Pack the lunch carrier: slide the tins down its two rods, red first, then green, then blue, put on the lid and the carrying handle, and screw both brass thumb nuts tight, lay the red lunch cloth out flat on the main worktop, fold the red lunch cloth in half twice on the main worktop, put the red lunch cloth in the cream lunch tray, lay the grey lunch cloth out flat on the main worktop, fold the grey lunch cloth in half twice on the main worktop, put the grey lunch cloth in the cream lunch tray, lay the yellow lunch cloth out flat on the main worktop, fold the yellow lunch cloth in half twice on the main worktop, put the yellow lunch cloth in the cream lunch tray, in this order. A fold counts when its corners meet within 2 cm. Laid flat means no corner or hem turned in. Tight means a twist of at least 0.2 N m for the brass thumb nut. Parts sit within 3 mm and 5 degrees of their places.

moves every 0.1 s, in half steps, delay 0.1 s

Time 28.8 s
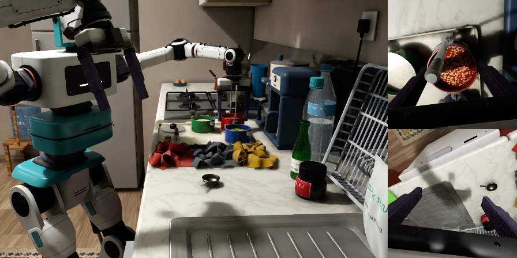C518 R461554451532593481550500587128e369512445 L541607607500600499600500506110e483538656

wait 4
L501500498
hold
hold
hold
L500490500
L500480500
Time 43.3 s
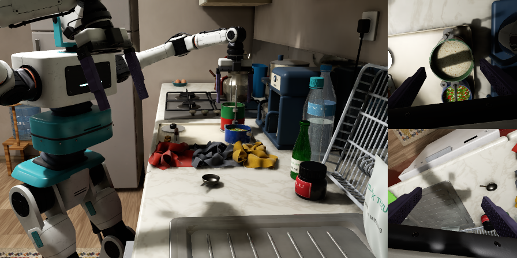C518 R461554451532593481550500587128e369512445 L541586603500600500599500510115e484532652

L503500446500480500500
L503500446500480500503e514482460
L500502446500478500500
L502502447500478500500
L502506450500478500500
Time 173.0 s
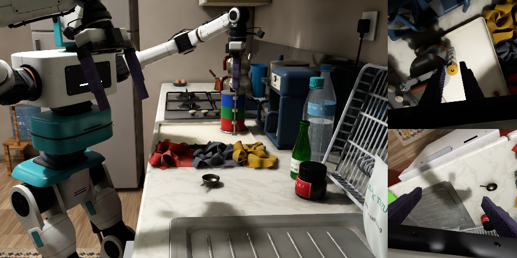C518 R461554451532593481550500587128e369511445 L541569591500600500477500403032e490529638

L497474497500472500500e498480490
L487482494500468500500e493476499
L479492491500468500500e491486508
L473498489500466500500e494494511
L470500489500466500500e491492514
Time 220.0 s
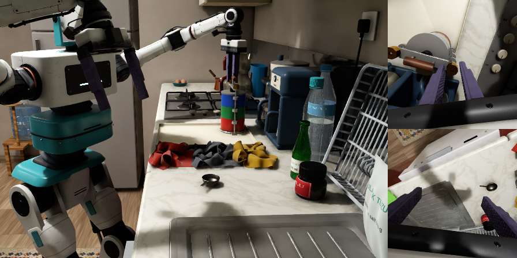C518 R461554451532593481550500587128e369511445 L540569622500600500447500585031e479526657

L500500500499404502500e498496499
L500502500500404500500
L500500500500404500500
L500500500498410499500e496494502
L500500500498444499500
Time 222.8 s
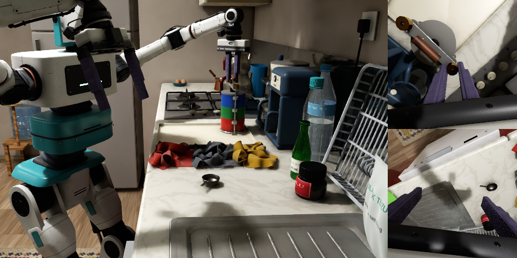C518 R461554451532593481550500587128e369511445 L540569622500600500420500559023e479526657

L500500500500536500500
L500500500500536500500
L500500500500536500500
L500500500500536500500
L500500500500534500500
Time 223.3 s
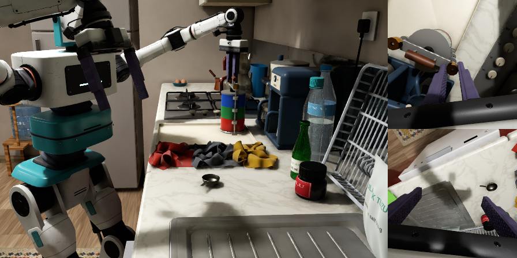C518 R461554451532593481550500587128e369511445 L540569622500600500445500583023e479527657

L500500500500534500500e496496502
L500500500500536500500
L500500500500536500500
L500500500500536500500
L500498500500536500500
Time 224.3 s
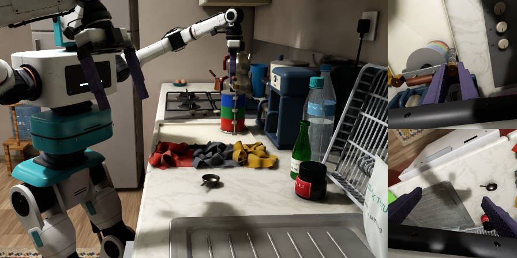C518 R461554451532593481550500587128e369511445 L540569622500600500510500600023e479527657

L500500500500536500500
L500500500500536500500
L500500500500536500500
L500498500500536500500
L500498500500536500500
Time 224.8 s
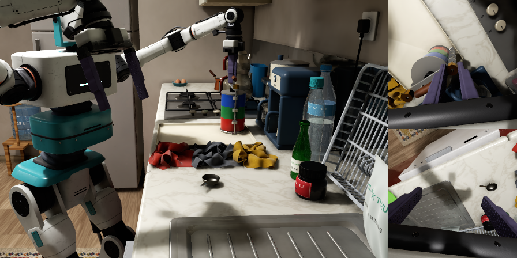C518 R461554451532593481550500587128e369511445 L540569622500600500543500590023e479527657

L500498500500534500500
L500498500500534500500
L500498500500536500500
L500498500500536500500e497494500
L500498500500536500500
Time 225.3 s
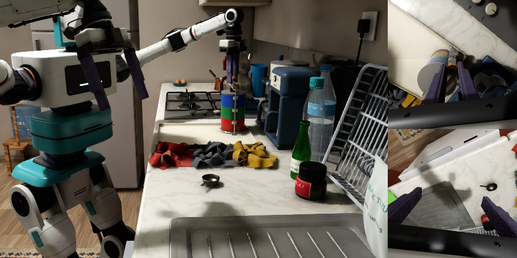C518 R461554451532593481550500587128e369511445 L540569622500600500571500571023e480528657

L500498500500536500500
L500498500500536500500
L500498500500536500500
L500498500500536500500
L500498500500536500500
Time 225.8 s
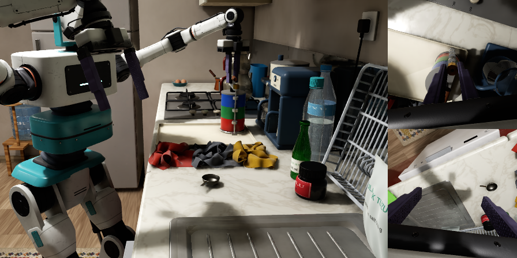C518 R461554451532593481550500587128e369511445 L540569622500600500590500543023e480528657

L500498500500536500500
L500498500500534500500
L500498500500534500500
L500498500500536500500e497496500
L499498502500536500500
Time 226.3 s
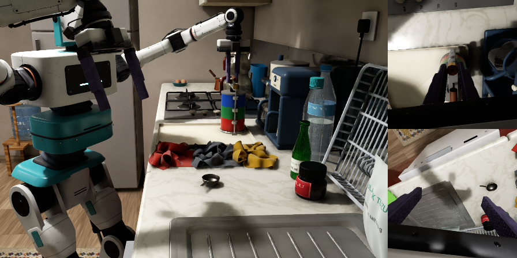C518 R461554451532593481550500587128e369511445 L540569622500600500599500510023e480529657

L500498500500536500500
L500498500500536500500
L500498500500536500500
L500498500500536500500
L500498500500536500500
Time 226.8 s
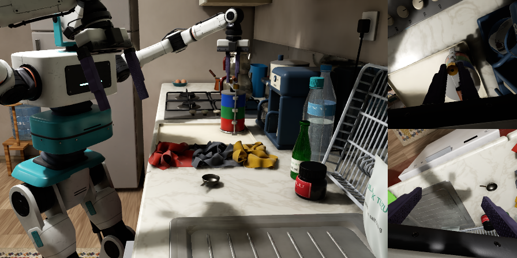C518 R461554451532593481550500587128e369511445 L540569622500600500597500476023e480529657

L500498500500536500500
L500498500500536500500
L500498500500536500500e497494500
L500498500500536500500
L500498500500536500500
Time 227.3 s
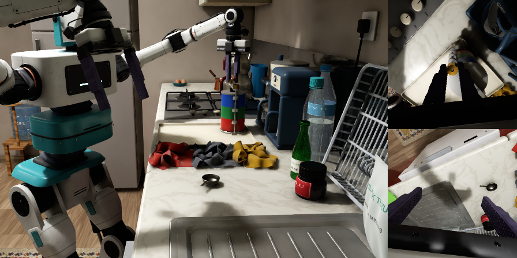C518 R461554451532593481550500587128e369511445 L540569622500600500583500444023e480529657

L500498500500536500500
L500498500500536500500
L500498500500536500500
L500498500500536500500
L500498500500536500500
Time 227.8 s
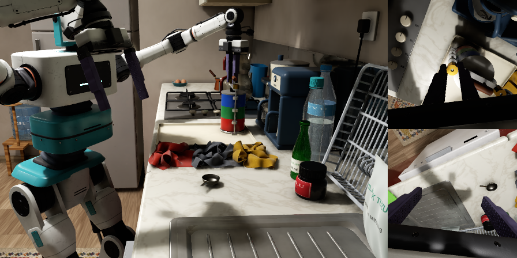C518 R461554451532593481550500587128e369511445 L540569622500600500559500420023e480529657

L500498500500536500500
L500498500500532500500
L500498500500520500500
hold
hold
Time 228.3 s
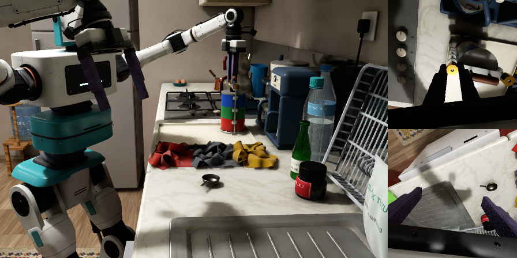C518 R461554451532593481550500587128e369511445 L540569622500600500537500407023e480530657

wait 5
L497496500500500500510
L497496500500500500508
hold
hold
L500500500
hold
hold
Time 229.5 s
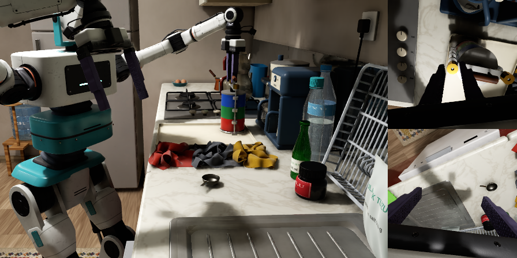C518 R460554451532593481550500587128e369511445 L540568622500600500537500407031e480530657

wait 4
L500502500
hold
hold
hold
L500500500500460500500e497492500
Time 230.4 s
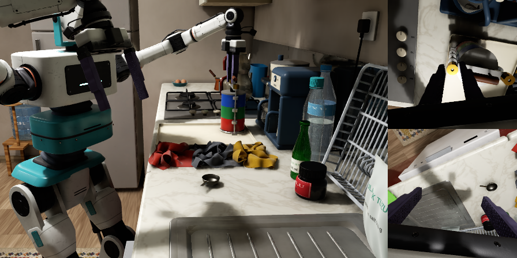C518 R461554451532593481550500587128e369511445 L540569622500600500537500407031e480530657

L500500500500420500500
L500500500500406500500
L500500500500404500500
L500500500500402500500e497494500
L500500500500404500500
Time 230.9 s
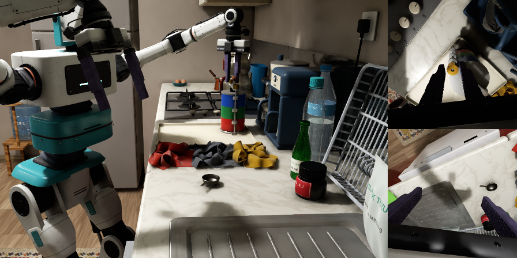C518 R461554451532593481550500587128e369511445 L540569622500600500586500449031e480529657

L500498500500404500500
L500500500499404502500e498496499
L500502500499404502500
L500500500500404500500
L500500500500404500500e497494500
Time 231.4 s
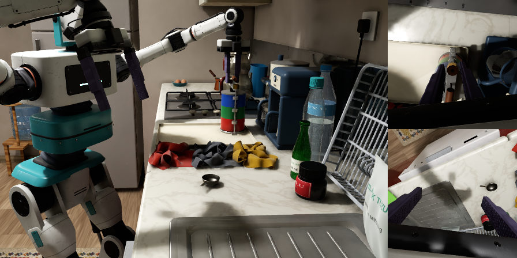C518 R461554451532593481550500587128e369511445 L540569622500600500593500538031e480528657

L500500500500404500500
L500498500500404500500
L500500500500404500500
L500500500500402500500e498494499
L500500500499404502500
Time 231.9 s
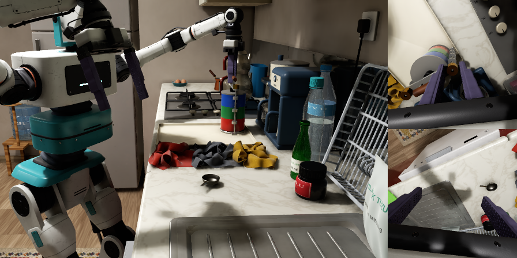C518 R461554451532593481550500587128e369511445 L540569622500600500527500596031e479528657

L500498500500404500500
L500500500500404500500e497494500
L500500500500404500500
L498500499499404502500
L500500500499404502500e497496500
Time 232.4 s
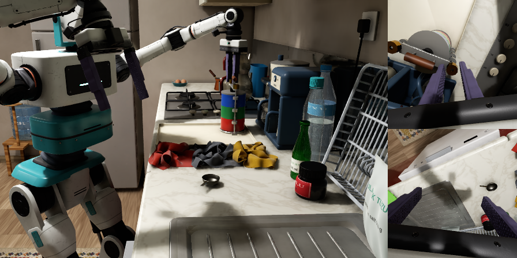C518 R461554451532593481550500587128e369511445 L540569622500600500440500580031e479526657

L500500500500404500500
L500500500500404500500
L500502500500410500500e497496500
L502500501500444500500
L500498500500480500500
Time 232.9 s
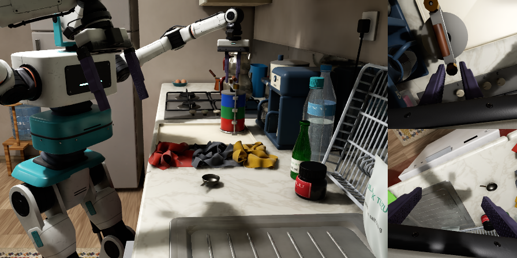C518 R461554451532593481550500587128e369511445 L540569622500600500400500502031e478525657

hold
hold
L500500500500502500469
hold
hold
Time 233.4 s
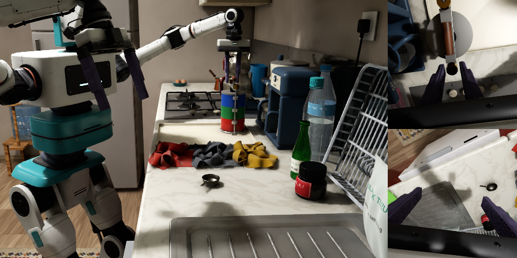C518 R461554451532593481550500587128e369511445 L540569622500600500400500494031e478525657

hold
hold
hold
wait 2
L498500499500516500500
L498500499500530500500
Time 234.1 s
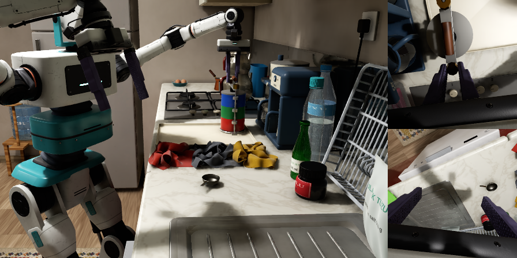C518 R461554451532593481550500587128e369511445 L540569622500600500400500495023e478525657

L500500500500536500500
L500500500500536500500
L498500499500536500500
L498500499500538500500
L498500499500538500500
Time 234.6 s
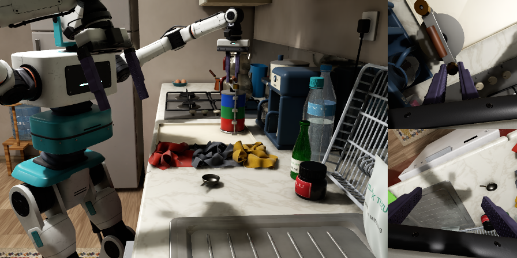C518 R461554451532593481550500587128e369511445 L540569622500600500404500528023e479526657

L498500499500536500500e496496502
L498500499500536500500
L498500499500538500500
L500500500500538500500
L498500499500536500500
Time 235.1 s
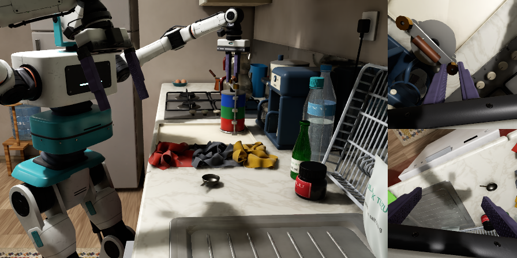C518 R461554451532593481550500587128e369511445 L540569622500600500420500559023e479526657

L498500499500536500500
L498500499500536500500
L498500499499536502500
L498500499499538502500
L498500499500538500500
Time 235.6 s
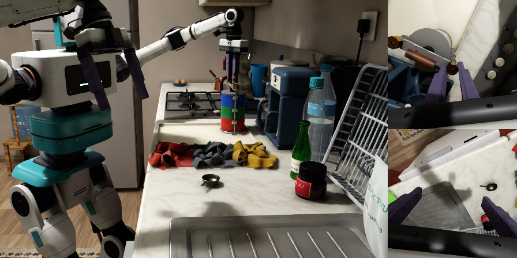C518 R461554451532593481550500587128e369511445 L540569622500600500444500583023e479527657

L498500499500538500500e496496502
L500500500500536500500
L500500500500536500500
L500500500500536500500
L500500500500536500500
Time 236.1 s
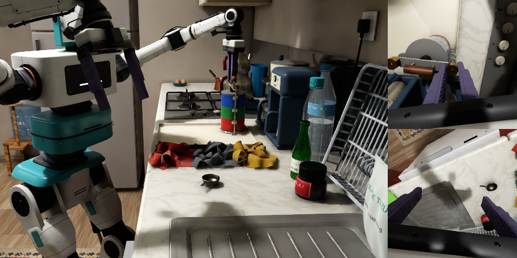C518 R461554451532593481550500587128e369511445 L540569622500600500476500597022e479526657

L500500500500536500500
L500500500500536500500
L500500500500538500500
L500500500500538500500
L500500500500536500500
